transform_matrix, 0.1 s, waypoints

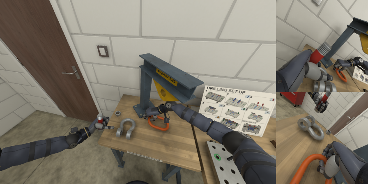R 545 -33 28, 2 11 -99, 14 98 11, 5, tips 18 32 107, 18 60 107, 6 45 63, -10 43 56, -22 41 51. L 444 203 121, 20 -95 -23, -98 -18 -11, 16, tips 26 -7 127, 20 -39 66, 5 -37 67, -10 -31 67, -20 -30 67. Base. Camera 136 9 646, 76 7 -64, 10 -100 0
right matrix: -0.990 0.142 0.017 0.545 0.143 0.984 0.109 -0.033 -0.001 0.110 -0.994 0.028; gripper: 0.005; thumb: 0.018 0.032 0.107; index: 0.018 0.060 0.107; middle: 0.006 0.045 0.063; ring: -0.010 0.043 0.056; little: -0.022 0.041 0.051
left matrix: -0.064 -0.978 0.200 0.444 -0.252 -0.179 -0.951 0.203 0.966 -0.111 -0.235 0.121; gripper: 0.016; thumb: 0.026 -0.007 0.127; index: 0.020 -0.039 0.066; middle: 0.005 -0.037 0.067; ring: -0.010 -0.031 0.067; little: -0.020 -0.030 0.067
base: 0.000 0.000 0.000

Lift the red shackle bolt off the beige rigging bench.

right matrix: -0.989 0.145 0.024 0.545 0.147 0.979 0.141 -0.032 -0.003 0.143 -0.990 0.039; gripper: 0.000; thumb: 0.020 0.053 0.094; index: 0.022 0.041 0.095; middle: 0.006 0.044 0.063; ring: -0.010 0.042 0.056; little: -0.021 0.041 0.051
left matrix: -0.100 -0.968 0.230 0.454 -0.336 -0.185 -0.923 0.217 0.937 -0.169 -0.307 0.127; gripper: 0.014; thumb: 0.027 -0.010 0.127; index: 0.020 -0.041 0.059; middle: 0.004 -0.039 0.059; ring: -0.010 -0.032 0.062; little: -0.019 -0.031 0.061
base: 0.000 0.000 -0.001
